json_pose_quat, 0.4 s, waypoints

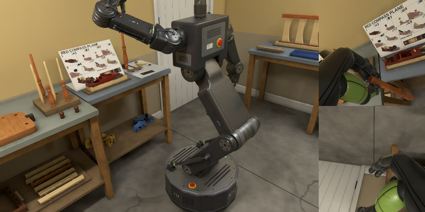R 181 -362 499, 81 -59 4, 15 13 -98, 70, tips 15 5 124, 24 89 125, 6 90 126, -10 40 66, -22 39 60. L 412 228 1237, 2 1 -100, -96 -29 -2, 3, tips 15 -36 124, 24 -59 126, 6 -49 123, -10 -43 56, -22 -42 51. Base. Camera -789 1046 1443, 66 -58 -48, -69 -72 -7
{"right": {"position": [0.181, -0.362, 0.499], "rotation": [0.389, -0.251, 0.645, -0.608], "gripper": 0.070, "thumb": [0.015, 0.005, 0.124], "index": [0.024, 0.089, 0.125], "middle": [0.006, 0.090, 0.126], "ring": [-0.010, 0.040, 0.066], "little": [-0.022, 0.039, 0.060]}, "left": {"position": [0.412, 0.228, 1.237], "rotation": [0.007, -0.804, 0.594, -0.005], "gripper": 0.003, "thumb": [0.015, -0.036, 0.124], "index": [0.024, -0.059, 0.126], "middle": [0.006, -0.049, 0.123], "ring": [-0.010, -0.043, 0.056], "little": [-0.022, -0.042, 0.051]}, "base": [0.000, 0.000, 0.000]}

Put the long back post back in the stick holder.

{"right": {"position": [0.180, -0.363, 0.498], "rotation": [0.390, -0.249, 0.645, -0.608], "thumb": [0.015, 0.004, 0.125], "index": [0.024, 0.089, 0.126], "little": [-0.021, 0.039, 0.060]}, "left": {"position": [0.410, 0.225, 1.238], "rotation": [0.008, -0.804, 0.594, -0.005], "gripper": 0.000, "thumb": [0.018, -0.043, 0.122], "index": [0.022, -0.051, 0.123], "middle": [0.006, -0.050, 0.124], "little": [-0.021, -0.042, 0.051]}, "base": [0.035, 0.022, -0.002]}
